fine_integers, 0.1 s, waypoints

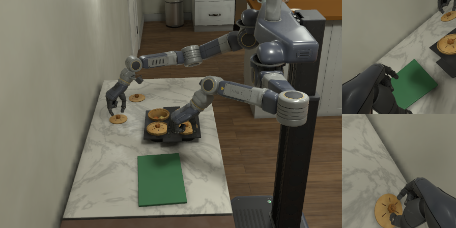R 700 -86 43, 0 0 -100, 84 54 0, 21, tips 15 22 124, 15 72 125, 7 43 74, -10 40 66, -21 39 60. L 403 297 152, 0 0 -100, -100 -1 0, 55, tips 15 1 125, 15 -94 125, 6 -43 74, -10 -40 66, -21 -39 59. Base. Camera 408 1669 1021, 2 -87 -49, -100 -1 -3
70003,-8605,4346,-15014,-27547,-10,2113,1483,2157,12428,1539,7210,12536,655,4330,7436,-958,4002,6569,-2117,3949,5961,40303,29728,15231,22289,-22102,37,5455,1510,78,12456,1495,-9426,12506,642,-4328,7432,-1033,-4034,6630,-2148,-3874,5930,0,0,0

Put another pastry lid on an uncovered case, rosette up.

70016,-8645,3169,-14920,-27662,-47,2076,1497,2222,12426,1537,7199,12532,652,4347,7319,-961,3994,6560,-2099,3951,5974,40321,29724,15294,22482,-21947,-31,5515,1520,79,12392,1498,-9445,12504,644,-4341,7369,-1043,-4037,6646,-2046,-3887,5810,36,-18,1
